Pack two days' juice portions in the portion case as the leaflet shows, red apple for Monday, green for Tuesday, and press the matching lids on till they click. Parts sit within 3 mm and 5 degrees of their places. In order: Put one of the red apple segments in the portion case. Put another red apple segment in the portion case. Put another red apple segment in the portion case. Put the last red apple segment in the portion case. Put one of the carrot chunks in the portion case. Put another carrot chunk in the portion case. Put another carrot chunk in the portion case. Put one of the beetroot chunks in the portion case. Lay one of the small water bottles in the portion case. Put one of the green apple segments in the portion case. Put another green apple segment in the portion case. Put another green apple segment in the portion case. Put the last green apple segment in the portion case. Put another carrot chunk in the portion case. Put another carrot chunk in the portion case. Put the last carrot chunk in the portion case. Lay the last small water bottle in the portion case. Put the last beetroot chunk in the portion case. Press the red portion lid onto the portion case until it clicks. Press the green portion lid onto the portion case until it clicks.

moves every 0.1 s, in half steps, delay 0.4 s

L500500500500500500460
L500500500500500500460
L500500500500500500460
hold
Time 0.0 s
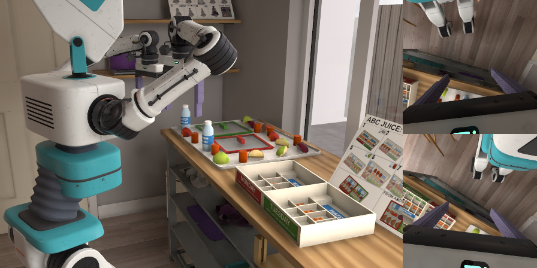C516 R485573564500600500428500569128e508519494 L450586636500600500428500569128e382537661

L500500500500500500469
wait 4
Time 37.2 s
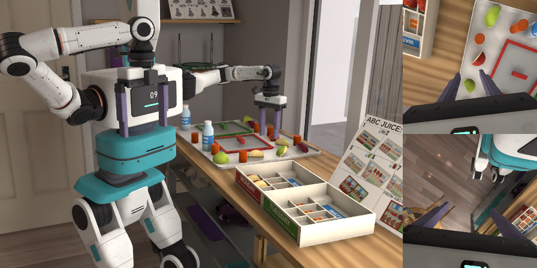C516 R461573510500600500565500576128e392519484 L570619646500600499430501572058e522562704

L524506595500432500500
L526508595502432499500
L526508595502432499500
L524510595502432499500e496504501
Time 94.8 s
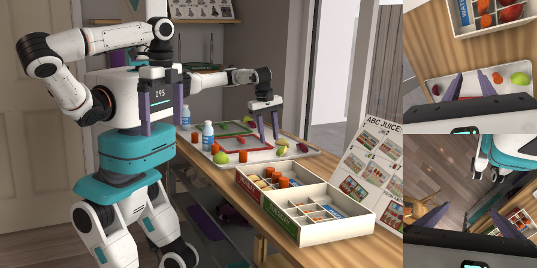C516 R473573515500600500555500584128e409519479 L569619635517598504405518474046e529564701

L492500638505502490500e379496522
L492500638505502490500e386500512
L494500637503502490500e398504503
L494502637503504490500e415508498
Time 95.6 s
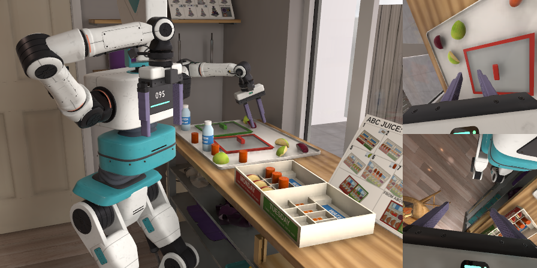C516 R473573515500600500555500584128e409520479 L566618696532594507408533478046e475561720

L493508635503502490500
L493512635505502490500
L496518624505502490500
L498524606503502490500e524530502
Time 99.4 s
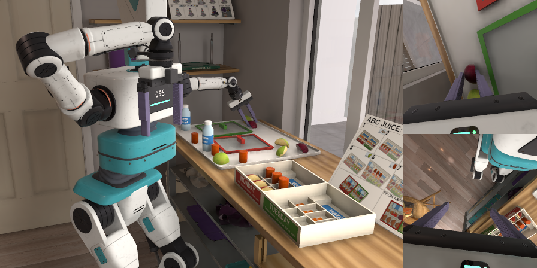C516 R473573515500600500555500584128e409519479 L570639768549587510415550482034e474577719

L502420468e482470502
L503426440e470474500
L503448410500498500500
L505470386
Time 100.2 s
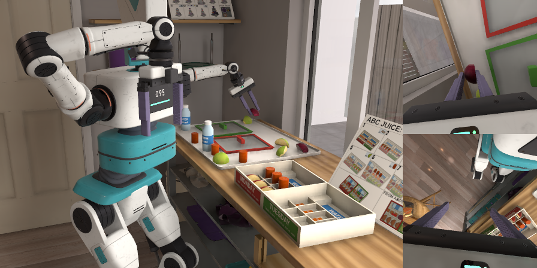C516 R473573515500600500555500584128e409518479 L570619752548587511415550482034e468569720

L507496365498500501500e525490504
L507496365498498501500e541488507
L507496365e556494508
L507496365498498501500e574494506
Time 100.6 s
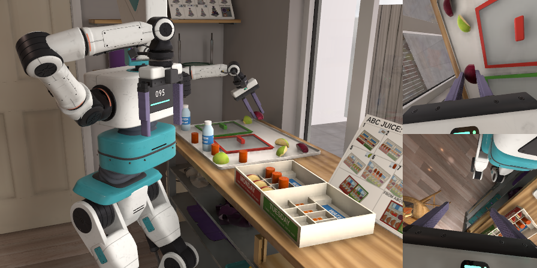C516 R473573515500600500555500584128e409519479 L571616723549587512416550480034e463566719

L505498367e591492501
L505498367500498500500e610494494
L507498366e629498481
L507500365498498501500e639500467
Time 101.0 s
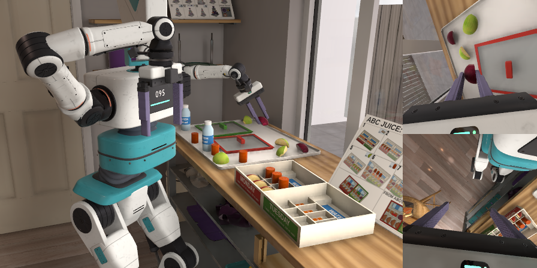C516 R473573515500600500555500584128e409519479 L572615693548587512416550479034e472564720

L505502365e646502446
L505502365498498501500
L507500365
L507502365497498499500
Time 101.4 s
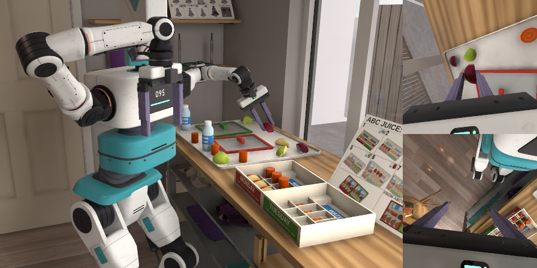C516 R473573515500600500555500584128e409519479 L573614663548587513416550478034e496562718

L505504365
L505504365500500500500e594504366
L504506363500498500500e577494360
Re502502499 L504506363e556474362
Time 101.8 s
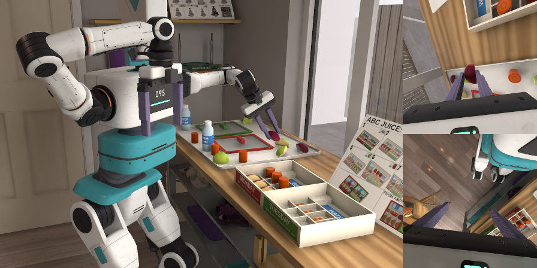C516 R473573515500600500555500584128e409519479 L574615633548587514416550477034e529564701

L504506363e536452365
L505506365497500499500e521460364
L505508365e508482370
L505512367498500501500
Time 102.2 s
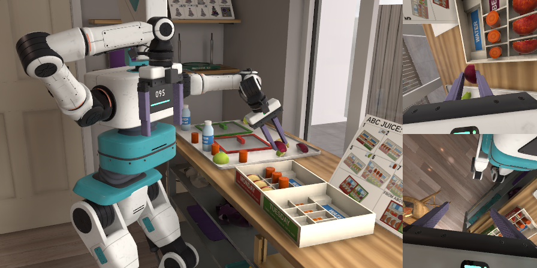C516 R473573515500600500555500584128e409519479 L575616603547587515417550475034e550564672

L505516378498500501500
L502520396
L503520427
L504518456
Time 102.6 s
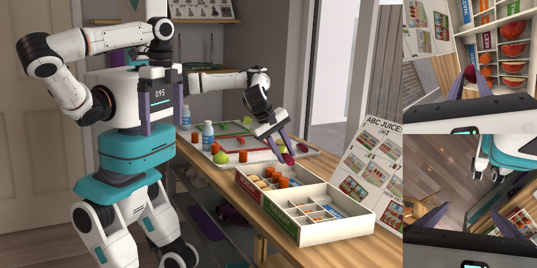C516 R473573515500600500555500584128e409519479 L576618574548587516418550474034e555557641

L502512482
L501506496498500501500
hold
hold
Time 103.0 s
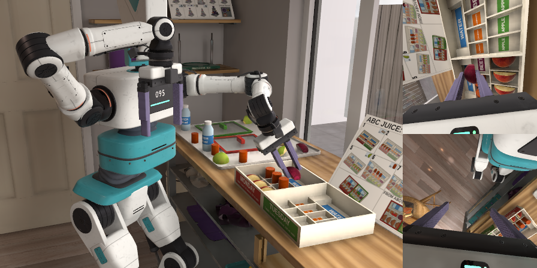C516 R473573514500600500555500584128e409519479 L576622554547587516418550473034e552559619

hold
L499512498501500497500
L499528498
L499546498
L500556500
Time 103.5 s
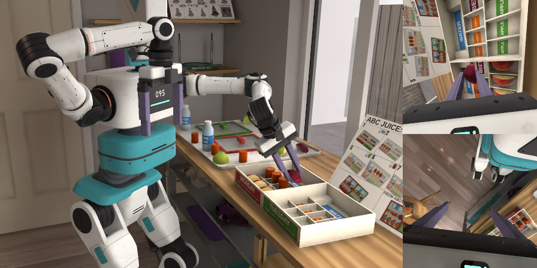C516 R473573515500600500555500584128e409519479 L577623553547587515417549473034e551560617

L500554500
L500544500
L500528500
L500516500
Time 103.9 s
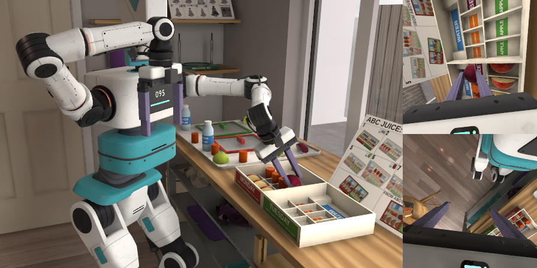C516 R473573515500600500555500584128e409519479 L576629552548586516418550473034e551563616

hold
hold
hold
L500500500501500502504
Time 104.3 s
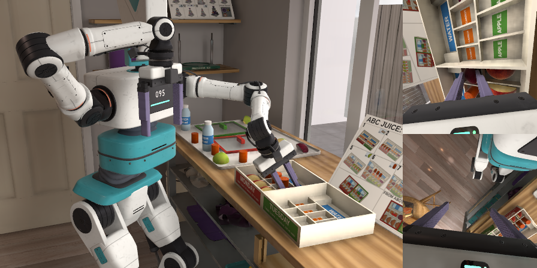C516 R473573515500600500555500584128e409519479 L576639552548586516418550473034e550568615

hold
hold
hold
hold
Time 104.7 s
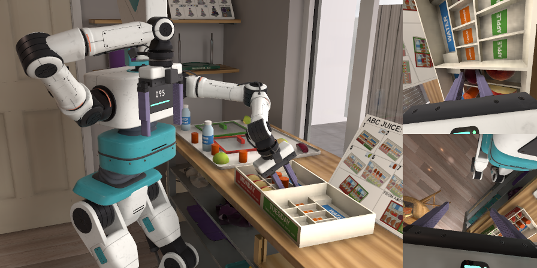C516 R473573515500600500555500584128e409519479 L576640552548586516418550473034e550568615

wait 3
L496492499
L488478496
L478450491
L470428491
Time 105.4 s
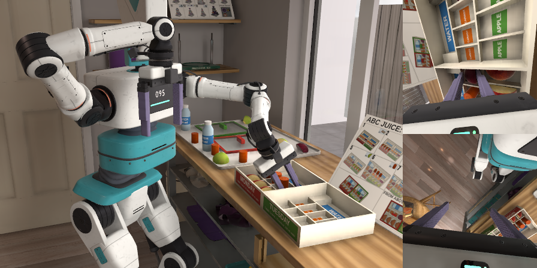C516 R473573515500600500555500584128e409519479 L576640552547587516418550473038e550568615

L472424505
L478436522e504452518
L475462544e508446535
L467486558e508454542
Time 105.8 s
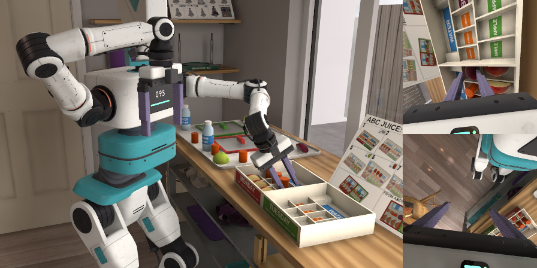C516 R473573515500600500555500584128e409519479 L573632551547587516418550473038e550566615

L472500548e506472536
L483504529e503494516
L492502513e502500506
hold
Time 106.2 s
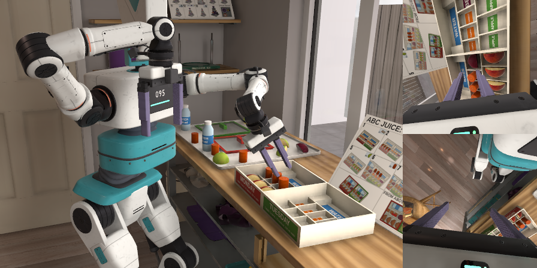C516 R473573515500600500555500584128e409519479 L567620558548587516418550473038e551555619

hold
hold
B497500502
B487500507
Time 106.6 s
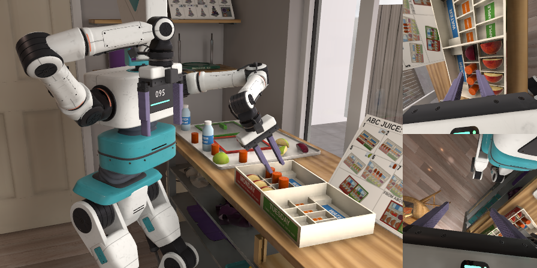C516 R473573515500600500555500584128e409519479 L563620563547587516418550473038e552552624

B473500514
L497498503499500498500 B459499520
B449499525
B443499529
B441498531
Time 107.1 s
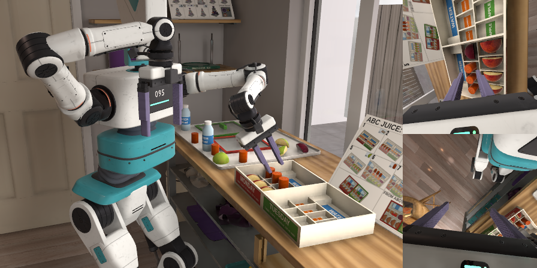C516 R473573515500600500554500584128e408519480 L563621564547587517418550473038e550552626

L501500502 B442498530
B447498527
B456499523
B467500517
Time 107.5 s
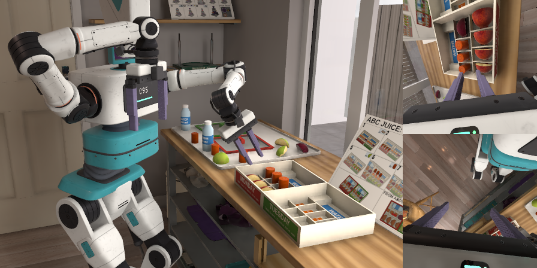C516 R460573530500600500548500588128e399519489 L546621586546586520420550466038e530552646

L501502497 B481500510
hold
hold
hold
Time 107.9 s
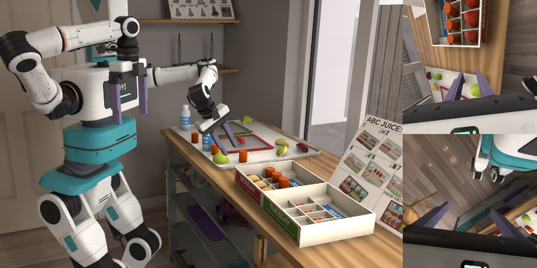C516 R447573544500600500541500591128e388519498 L528620606545586523423550460038e505552666

hold
hold
hold
L500492506501500502510
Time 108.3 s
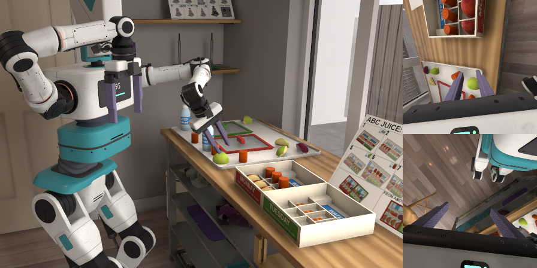C516 R443573547500600500538500592128e386519500 L522621612544586525424550458038e500552670

L501478516501498504500
L502450542504494511500e491452530
L502428567505492521500e481424551
L499424596503488528500e474426579
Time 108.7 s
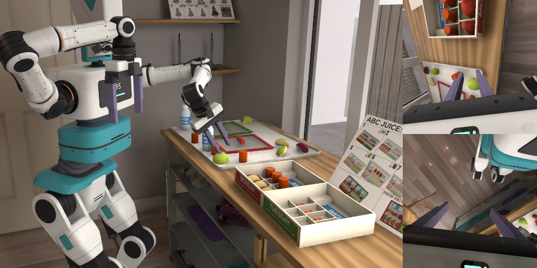C516 R443573548500600500538500592128e386519500 L522621612544586525424550458038e500552670

L493434616502488535500e468440593
L487456623497488539500e466466605
L483476622490488539500e468502610
L478490622485490537500
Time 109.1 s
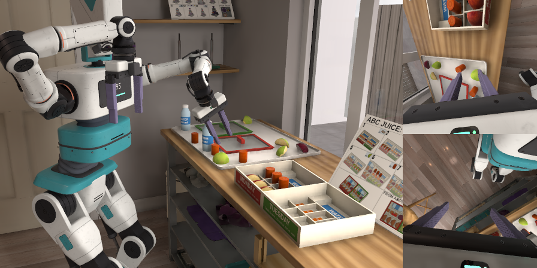C516 R443573547500600500538500592128e386519500 L522613619538588528422546457048e498542677

L473494619480492534500
L470494616473492532500
L467496613467492528500
L465498609463494521500
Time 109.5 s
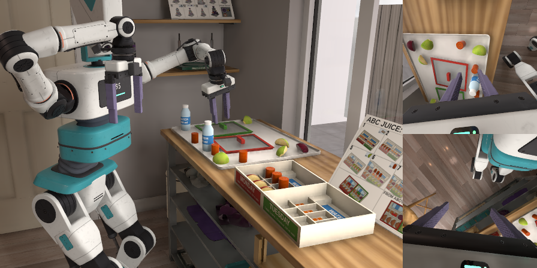C516 R443573548500600500538500592128e386519500 L520600647506596527417520448048e491535700

L463496608461494515500
L460496605456494509500
L461498602454494503500
L460500600454494497500
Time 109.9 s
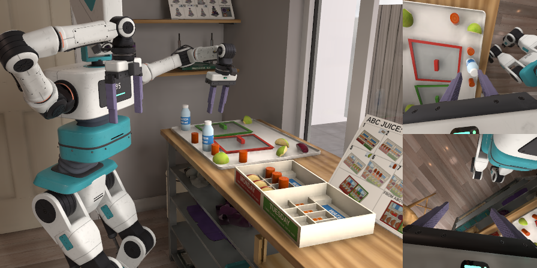C516 R443573548500600500538500592128e386519500 L513599673481598505419487443048e479547726

L460498598454492488500e393550541
L458498599456490481500e384528531
L456498600458490476500e387506522
L456498595462488469500e388492513
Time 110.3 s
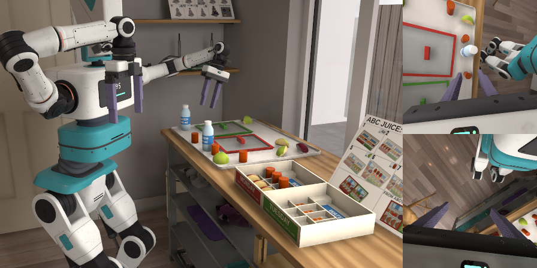C516 R443573548500600500538500592128e386519500 L505598697475592471423463449048e457562744

L456500593465486465500e391482503
L454500594469484460500e401478496
L452502595474480456500e410480491
L448504594482478453500e421510485
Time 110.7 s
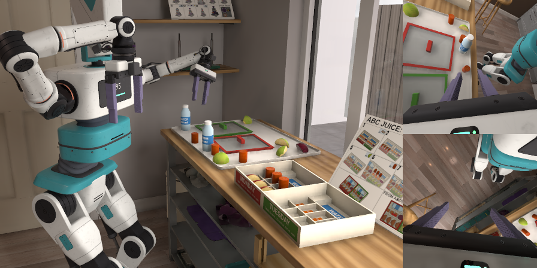C516 R443573548500600500538500592128e386519500 L496597719490578439420456458048e432569751

L449508591486476454500e440540485
L451518580490478457500
L457528565496480463500
L470530542500486477500
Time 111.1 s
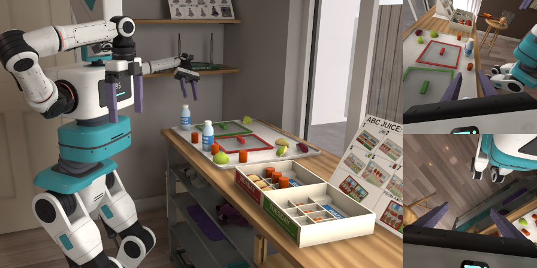C516 R443573548500600500538500592128e386519500 L486597740521559422415471456048e410565751

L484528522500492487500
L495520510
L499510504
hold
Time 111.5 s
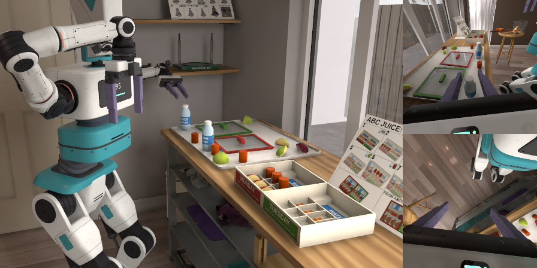C516 R443573548500600500538500592128e386519500 L475601758551540424418495442048e398575747

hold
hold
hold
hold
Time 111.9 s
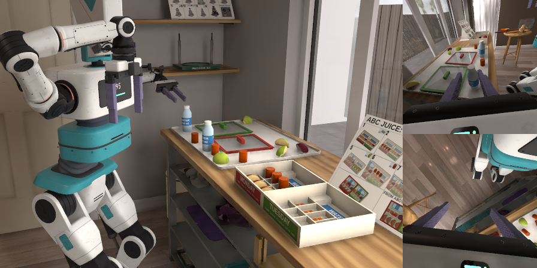C516 R443573548500600500538500592128e386519500 L473605762556537426420500439048e398579746

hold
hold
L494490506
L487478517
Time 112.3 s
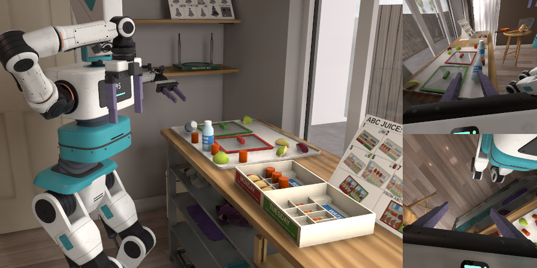C516 R443573548500600500538500592128e386519500 L473605762556537426420500440048e398578746

L479462526
L475448532
L478438529e517434511
Re498500501 L487428517e511406507
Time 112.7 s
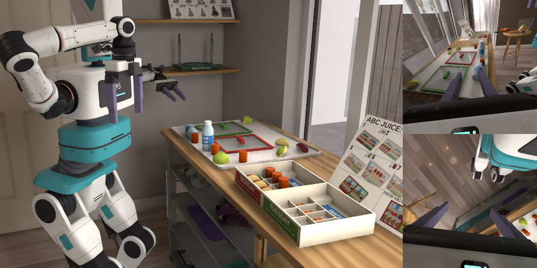C516 R443573548500600500538500592128e386519500 L472604763556537426420500440048e398578746

L494430506e511406502
L499454503e509438497
L501478502e505472496
hold
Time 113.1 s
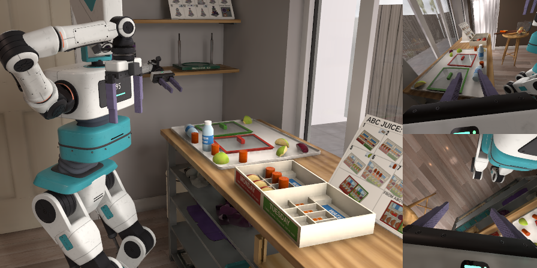C516 R443573548500600500538500592128e386519500 L467592769556538426420500439048e401569749

hold
hold
hold
L504500494
